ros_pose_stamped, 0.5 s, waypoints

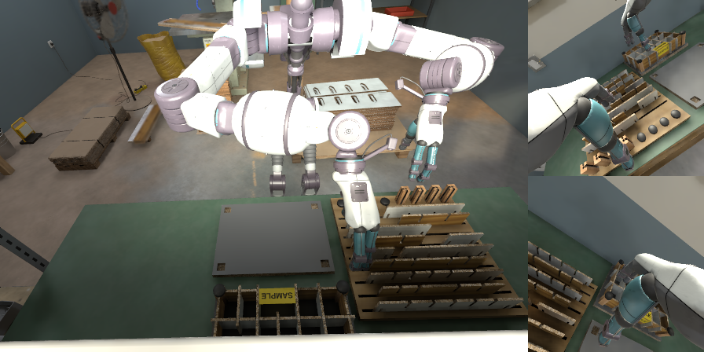R 809 62 223, 0 0 -100, 100 0 0, 119, tips 21 -14 152, 30 130 154, 6 130 155. L 547 300 217, 0 -9 -100, -99 13 -1, 119, tips 21 14 152, 30 -130 154, 6 -130 154. Base. Camera 1139 -123 772, -70 -4 -71, 1 100 -6
right_pose: {position: {x: 0.8090, y: 0.0615, z: 0.2232}, orientation: {x: -0.707, y: -0.707, z: 0.001, w: 0.000}}
right_gripper: {position: 0.1190}
right_thumb: {thumb_x: 0.0213, thumb_y: -0.0136, thumb_z: 0.1519}
right_index: {index_x: 0.0299, index_y: 0.1296, index_z: 0.1536}
right_middle: {middle_x: 0.0057, middle_y: 0.1303, middle_z: 0.1545}
left_pose: {position: {x: 0.5469, y: 0.3000, z: 0.2166}, orientation: {x: 0.659, y: -0.750, z: 0.035, w: 0.031}}
left_gripper: {position: 0.1190}
left_thumb: {thumb_x: 0.0214, thumb_y: 0.0135, thumb_z: 0.1519}
left_index: {index_x: 0.0299, index_y: -0.1296, index_z: 0.1536}
left_middle: {middle_x: 0.0058, middle_y: -0.1301, middle_z: 0.1545}
base: {forward: 0.0000, left: 0.0000, turn_left: 0.000}

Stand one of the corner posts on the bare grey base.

right_pose: {position: {x: 0.8091, y: 0.0615, z: 0.2238}, orientation: {x: -0.707, y: -0.707, z: 0.000, w: 0.000}}
left_pose: {position: {x: 0.5527, y: 0.2963, z: 0.2121}, orientation: {x: 0.664, y: -0.747, z: 0.024, w: 0.023}}
base: {forward: 0.0000, left: -0.0001, turn_left: 0.000}
